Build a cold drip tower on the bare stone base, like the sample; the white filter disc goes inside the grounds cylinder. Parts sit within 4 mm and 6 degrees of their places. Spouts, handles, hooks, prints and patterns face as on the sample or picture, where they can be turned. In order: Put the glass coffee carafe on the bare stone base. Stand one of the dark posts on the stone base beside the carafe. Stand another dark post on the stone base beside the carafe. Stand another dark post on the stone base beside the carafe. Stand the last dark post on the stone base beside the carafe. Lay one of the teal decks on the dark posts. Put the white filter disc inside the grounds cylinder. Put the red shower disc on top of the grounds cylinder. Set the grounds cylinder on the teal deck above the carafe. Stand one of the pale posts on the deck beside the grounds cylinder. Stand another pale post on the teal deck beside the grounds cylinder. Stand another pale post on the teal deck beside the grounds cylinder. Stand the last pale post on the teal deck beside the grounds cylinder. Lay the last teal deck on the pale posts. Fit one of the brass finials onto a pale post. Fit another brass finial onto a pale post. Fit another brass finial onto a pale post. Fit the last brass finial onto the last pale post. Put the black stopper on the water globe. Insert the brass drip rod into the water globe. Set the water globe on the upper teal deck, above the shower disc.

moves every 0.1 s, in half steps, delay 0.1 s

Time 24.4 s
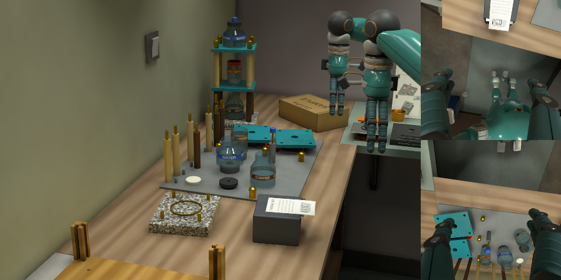C520 R592622662501600500484500401126t500425646i512574647m488574647e656589691 L588607550500600500515500599126t500575645i512426647m488426647e626583497

hold
R500496500 L500496500
R500486500e497498503 L502488501e502488501
R503474499e494492504 L503476499e504474500
R502464501e495480502 L503464499e508464501
R502456501e496472498 L500456500e507458505
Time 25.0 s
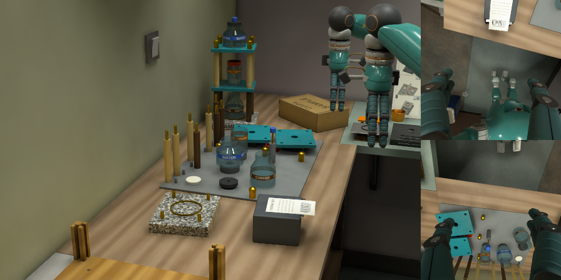C520 R592618662500600500484500401126t500425646i512574647m488574647e655588691 L588603550500600500515500599126t500575645i512426647m488426647e626580497

R501448498501500503500e496466494 L500446500499500502500e508452508
R500446500e496464494 L502444501e508452508
R500448500e497462492 L502448501e508454506
R500452500e499460493 L500454500e507456503
R500456500e501460494 L500456500e506456502
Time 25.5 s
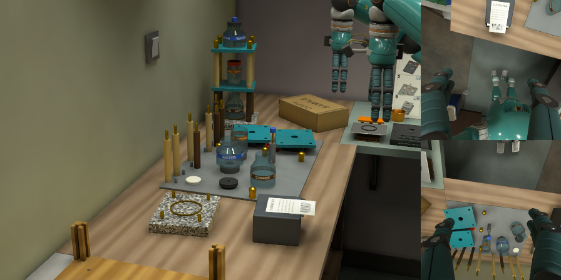C520 R593605662499600500484500401126t500425646i512574647m488574647e654579690 L589590550499600499515501599126t500575645i512426647m488426647e629567499

R500452500e501458494 L500452500502500501500e507454503
R500454500e502458494 L502454501e507456503
R503456499e504458495 L502456501e507456503
R503456499e505456493 L502456501e507456503
R500456500e505456493 L501456498499500502500e507456503
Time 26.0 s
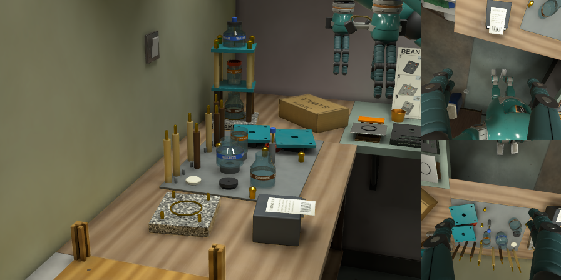C520 R593591662499600500484500401126t500425646i512574647m488574647e655567688 L589576550499600500514500599126t500575645i512426647m488426647e631555500

R500454500499500502500e506454492 L501454498e509454504
R501454498e508454491 L502454501e510454507
R502458501e508456491 L502458501e508458506
R500462500e507456488 L500462500e508460506
R498462499e506456485 L498462499e509460508
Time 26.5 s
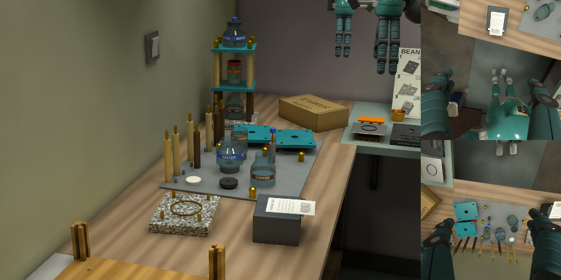C520 R593579662499600500484500401126t500425646i512574647m488574647e656555686 L589564550498600500515500599126t500575645i512426647m488426647e633543501

R498468499e505460483 L497468501e510462511
R497478501501500498500e505468483 L495478502501500498500e509470510
R495494502e501478483 L493492501499500497500e509478510
R493502501501500498500e496494489 L491502500
R495514502e491506496 L494512499499500497500
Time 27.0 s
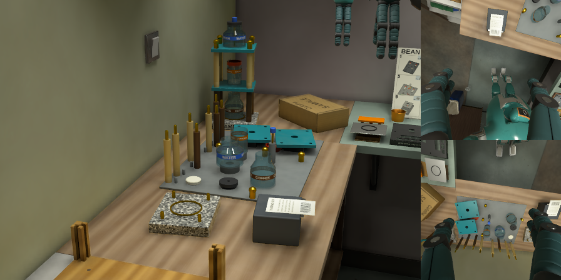C520 R592573662500600500484500401126t500425646i512574647m488574647e658545681 L588558550500600500515500599126t500575645i512426647m488426647e636534504

hold
R503490499499500502500
R504490500
hold
hold
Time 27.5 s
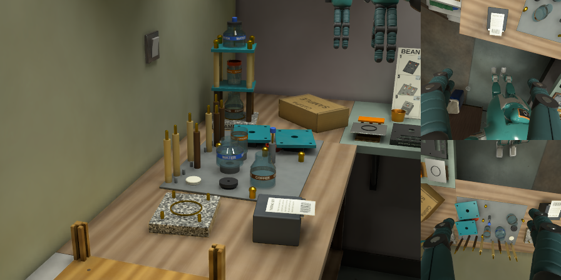C520 R592574662500600500484500401126t500425646i512574647m488574647e657546681 L588559550501600499515501599126t500575645i512426647m488426647e635534504

hold
hold
hold
hold
hold
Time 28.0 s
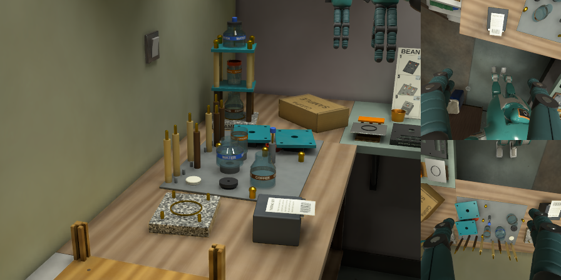C520 R592574662500600500484500401126t500425646i512574647m488574647e657546681 L588559550501600499515501599126t500575645i512426647m488426647e635534504

B505502502
B513505506
B523508511
B532511515
B541514518
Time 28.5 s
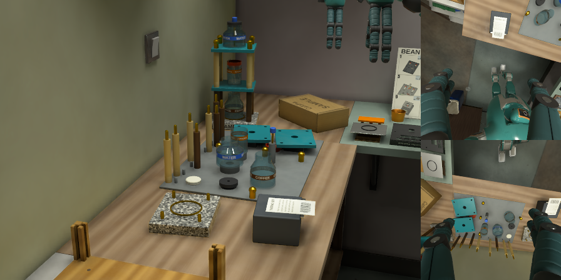C520 R584574658500600500486500401126t500425646i512574647m488574647e650546679 L582559546500600499512501599126t500575645i512426647m488426647e631534502

B548517521
B553520525
B558522527
B561523528
B564523529
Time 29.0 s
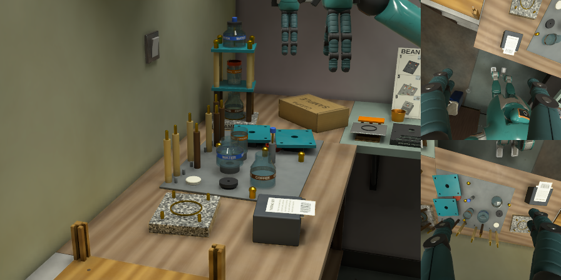C520 R548574640500600500495500400126t500425646i512574647m488574647e615546667 L556559528500600499504501600126t500575645i512426647m488426647e611534489

B565524530
B564524530
B561523529
B558521527
B553519525
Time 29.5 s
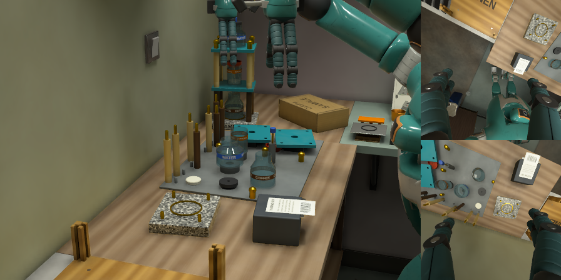C520 R506574612501600500506500400126t500425646i512574647m488574647e570546647 L527559502501600500493500600126t500575645i512426647m488426647e586534469

B547517522
B540515518
B533512515
B524508511
B514505507
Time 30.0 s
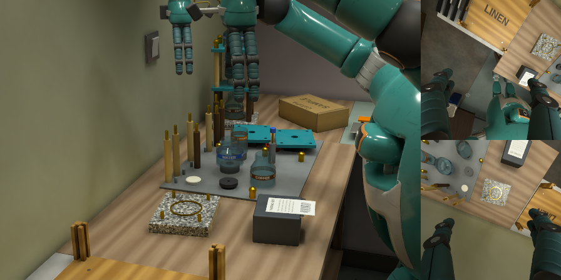C520 R482574593501600500513500401126t500425646i512574647m488574647e540546629 L510559484501600500486500599126t500575645i512426647m488426647e569534454

hold
hold
hold
hold
hold
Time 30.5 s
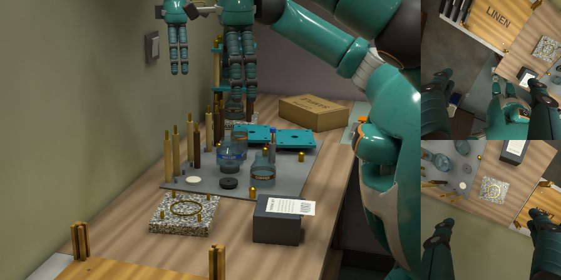C520 R479574590500600500514500401126t500425646i512574647m488574647e536546627 L509559482500600500485501599126t500575645i512426647m488426647e567534452

hold
hold
hold
hold
hold
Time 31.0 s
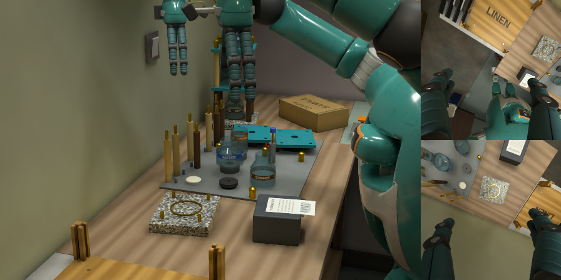C520 R479574590500600500514500401126t500425646i512574647m488574647e536546627 L508559481501600500485501599126t500575645i512426647m488426647e567534452

hold
Rt500494497i500506497m500506497
Rt500485491i500516492m500516492
Rt500478484i500524486m500524486
Rt500479483i500523485m500523485
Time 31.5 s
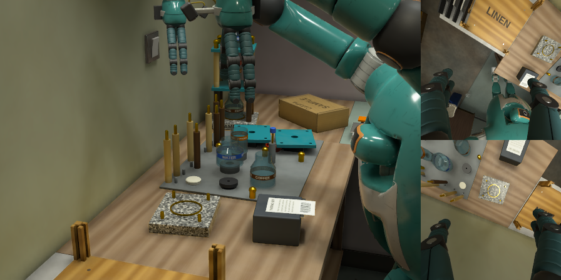C520 R479574590500600500514500401126t500416641i512583642m488583642e536546627 L508559481501600500485501599126t500575645i512426647m488426647e567534452

Ri500515489m500515489
hold
hold
Rt500499499
R502500501t500505505i500494503m500494503
R507500505500498500500t500512511i500487508m500487508
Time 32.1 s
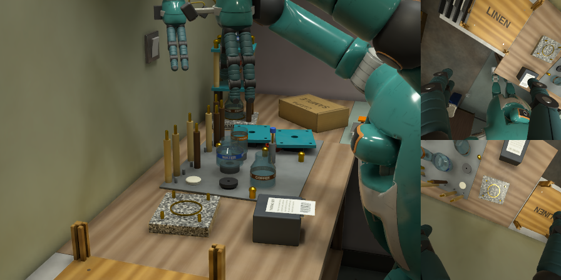C520 R479574590500600500514500401126t500399626i512602629m488602629e536546627 L508559481501600500485501599126t500575645i512426647m488426647e567534452

R513502510t500512510e511494520
R521508516500496500500t500513510i500490506m500490506e519490532
R526512520500494500500t500514509i500492505m500492505e526490542
R531520524500492500500t500512508i500486509m500486509e528490547
R534530528500492500500t500512506i500487508m500487508
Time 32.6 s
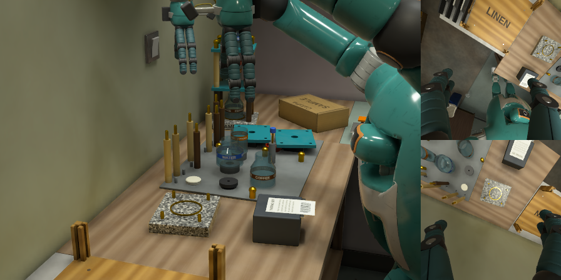C520 R484576593500600500518500402126t500417641i512586639m488586639e539544633 L508559481501600500485500599126t500575645i512426647m488426647e567534452

R535530526500492500500t500510503i500487506m500487506
R535534526500492500500t500508502i500487503m500487503
R533538525498492499500i500488501m500488501
R533540525499492497500i500488500m500488500
R531540524501492498500t500503500i500489500m500489500
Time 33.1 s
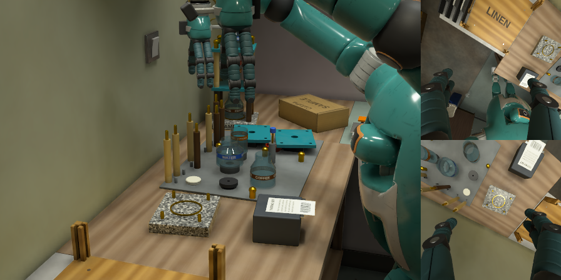C520 R493585600500600500525500403118t500430646i512565647m488565647e546547647 L508559481501600500485500599126t500575645i512426647m488426647e567534452

R531540524500492500500t500509500i500489500m500489500
R529540524500492500500t500510500i500489500m500489500
R529542524500492500500t500510500i500489500m500489500
R530542522500492500500t500508499i500489500m500489500
R530542522500494500500t500508499i500489500m500489500
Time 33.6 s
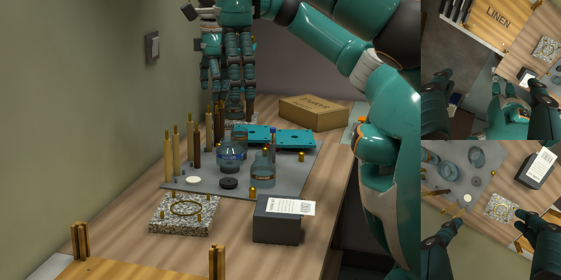C520 R502596607500600500533500406090t500442646i512549647m488549647e553552657 L508559481501600500485500599126t500575645i512426647m488426647e567534452

R529542524500494500500t500508500i500489500m500489500
R527542523499492497500t500509500i500495500m500495500
R528542521499492497500t500510500i500496500m500496500
R530544522500492500500t500510500
R529544524500494500500t500505500i500499500m500499500
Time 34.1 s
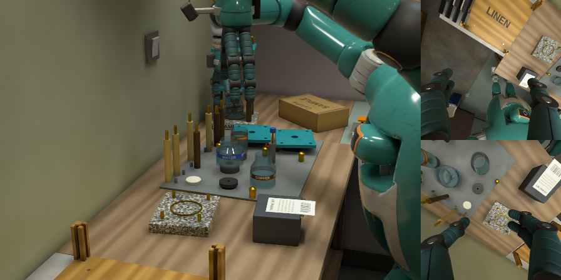C520 R509608612500600500539500408066t500455646i512538647m488538647e560556665 L508559481501600500485500599126t500575645i512426647m488426647e567534452

R529542524500494500500t500507499i500492499m500492499
R530542522500492500500t500503500i500499500m500499500
R529542524500492500500t500508499i500494499m500494499
R529542524500492500500t500501500i500503500m500503500
R530542522500492500500
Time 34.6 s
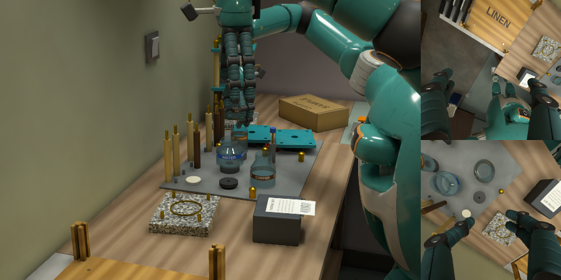C520 R518619619500600500545500411052t500464645i512533646m488533646e569560672 L508559481501600500485500599126t500575645i512426647m488426647e567534452

R530542522500492500500
R531540524500494500500
R531538524500494500500
R533538525500492500500
R533538525500490500500
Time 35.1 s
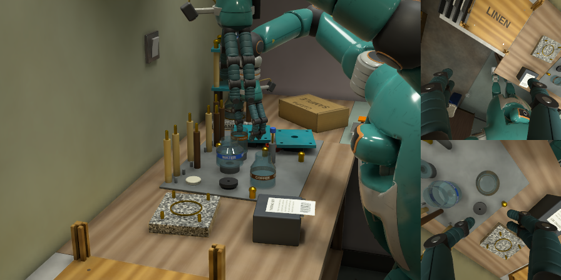C520 R526630625500600500551500414056t500463645i512536646m488536646e578562676 L508559481501600500485500599126t500575645i512426647m488426647e567534452

R535536526500492500500
R535530526500492500500
R533524525500492500500
R530518522501494498500
R524512519500494500500
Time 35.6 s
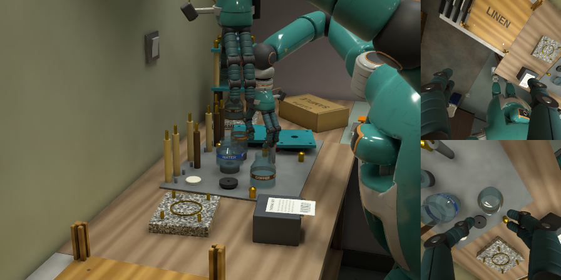C520 R535638632500600500558500418056t500463645i512536646m488536646e589563679 L508559481501600500485500599126t500575645i512426647m488426647e567534452

R518506514
R511502509500498500500
R505500504
hold
R500500500
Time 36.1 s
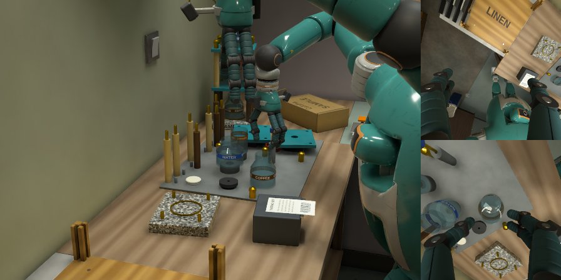C520 R539640634500600500560500420056t500463645i512536646m488536646e595563680 L508559481501600500485501599126t500575645i512426647m488426647e567534452

hold
R498502499
R494512499
R492524499
R494536499
R497542501
R500536500
